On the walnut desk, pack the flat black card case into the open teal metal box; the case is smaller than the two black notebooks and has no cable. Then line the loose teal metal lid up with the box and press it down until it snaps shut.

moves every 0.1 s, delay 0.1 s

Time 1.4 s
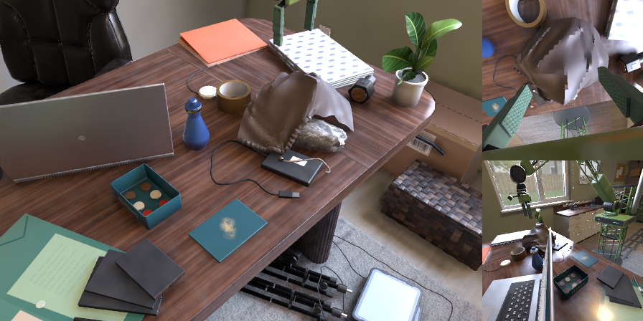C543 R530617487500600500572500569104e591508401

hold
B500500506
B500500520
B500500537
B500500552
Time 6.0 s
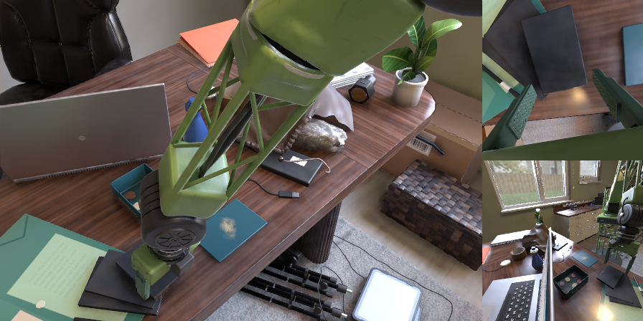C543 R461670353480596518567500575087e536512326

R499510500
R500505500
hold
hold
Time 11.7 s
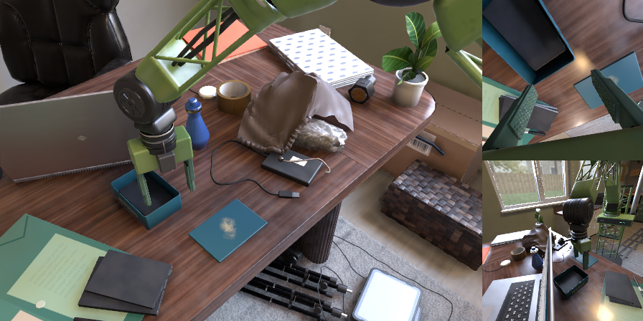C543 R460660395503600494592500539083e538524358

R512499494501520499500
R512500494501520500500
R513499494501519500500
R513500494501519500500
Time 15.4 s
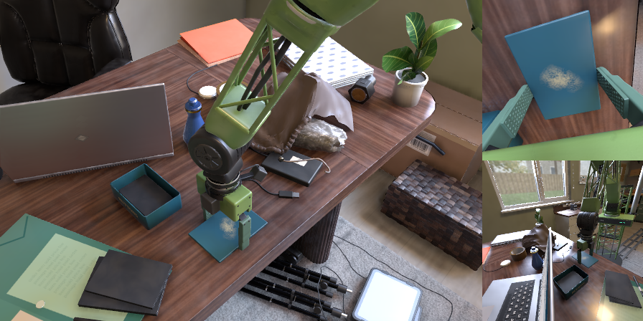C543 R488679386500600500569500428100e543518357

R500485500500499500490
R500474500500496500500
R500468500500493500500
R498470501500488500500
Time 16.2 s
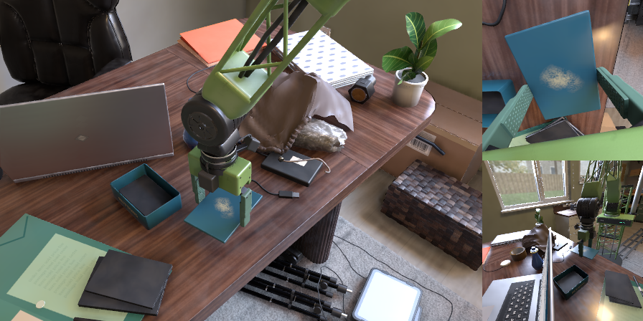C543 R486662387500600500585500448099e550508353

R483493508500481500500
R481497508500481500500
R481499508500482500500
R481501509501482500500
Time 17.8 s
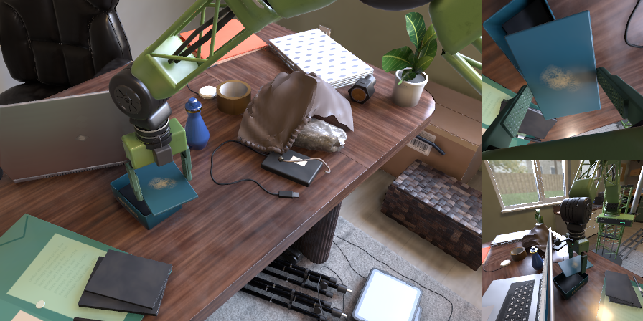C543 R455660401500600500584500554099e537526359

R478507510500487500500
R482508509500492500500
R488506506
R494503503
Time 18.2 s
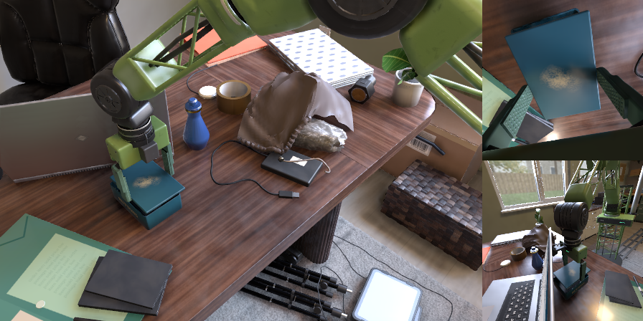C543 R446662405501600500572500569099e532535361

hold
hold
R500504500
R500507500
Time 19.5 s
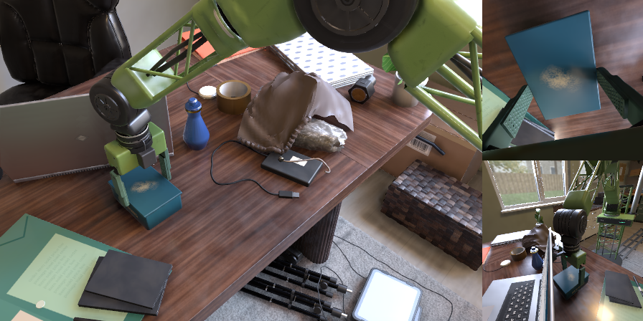C543 R445667406500600500572500569099e529539362

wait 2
R500510500
R500503500
R500499499
R500496500
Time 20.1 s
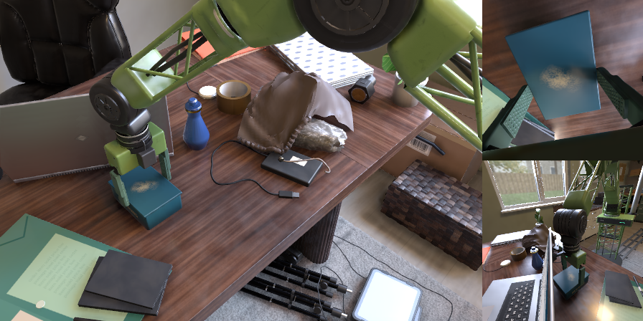C543 R445667406500600500572500569099e530538362

R500495500
hold
hold
hold
R500501500
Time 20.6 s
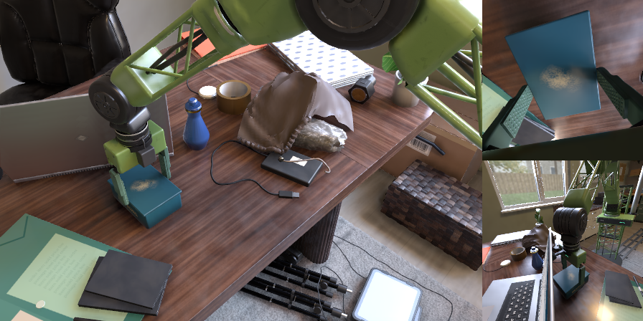C543 R445666406500600500572500569099e530538362

R500503500
R500503500
R500502500
hold
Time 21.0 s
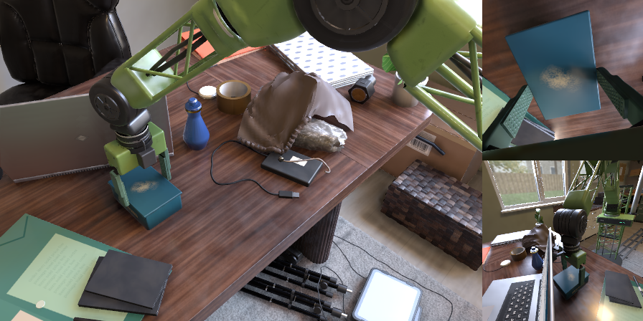C543 R445667406500600500572500569099e530538362

hold
R500501500500500500510
hold
hold
R500500500
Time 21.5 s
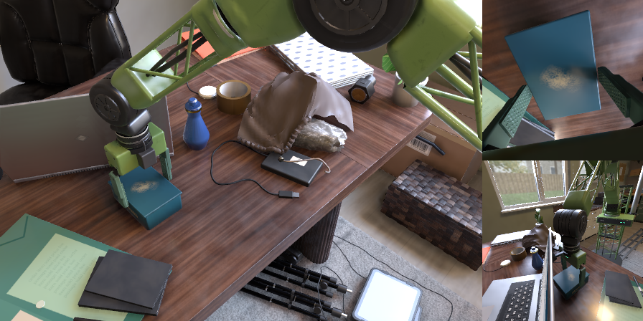C543 R445667406500600500572500569104e530538362

R500497500
R500491500
R504483498
R512474494
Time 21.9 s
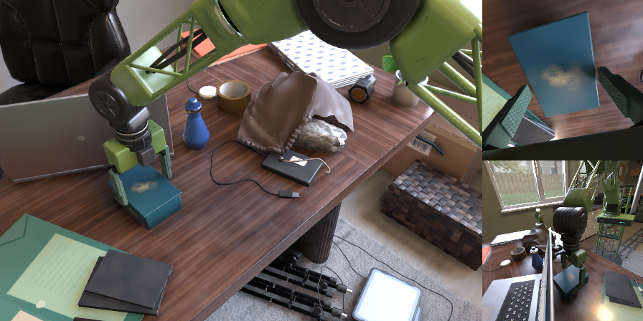C543 R445665405500600500572500569104e530537362

R521470489
R527469486
R528474485
R525479487
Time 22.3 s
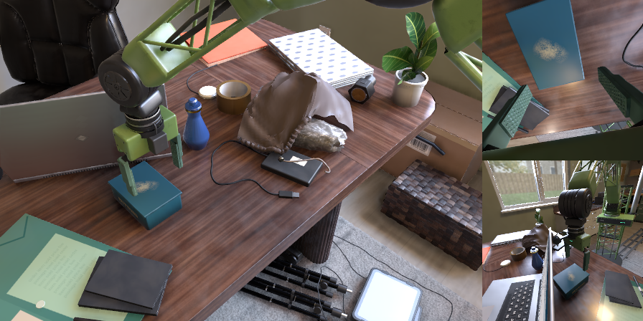C543 R454652401500600500572500569104e538525358

R518485491
R512490495
R506495497
hold
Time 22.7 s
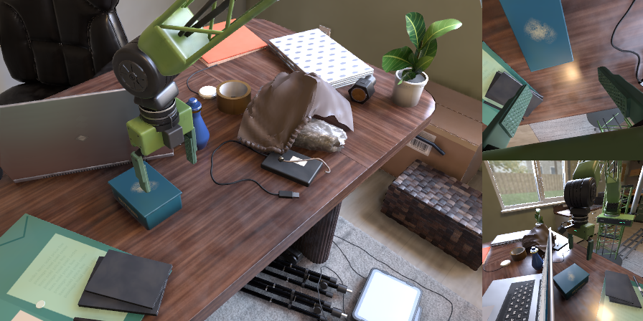C543 R461646397500600500572500569104e544515355

hold
R500500500
hold
hold
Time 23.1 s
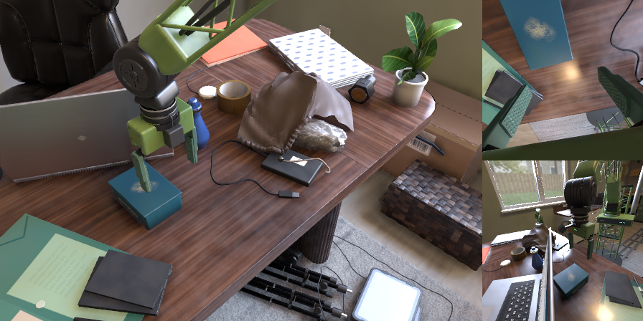C543 R461646397500600500572500569104e545514355

hold
hold
hold
hold
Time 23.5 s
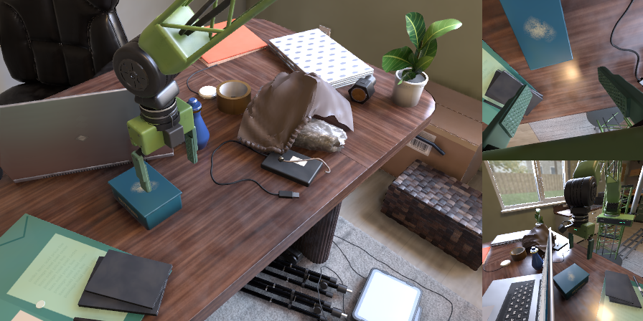C543 R461646397500600500572500569104e545514354

hold
hold
hold
hold
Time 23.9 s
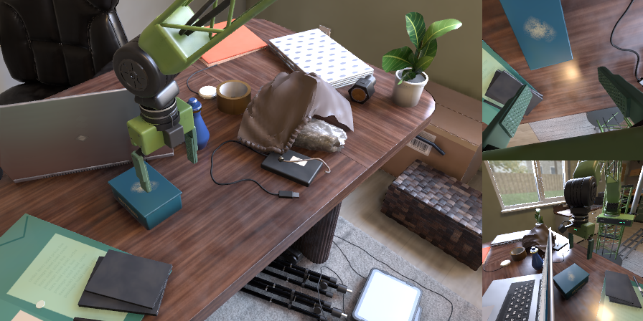C543 R461646397500600500572500569104e545514354

done
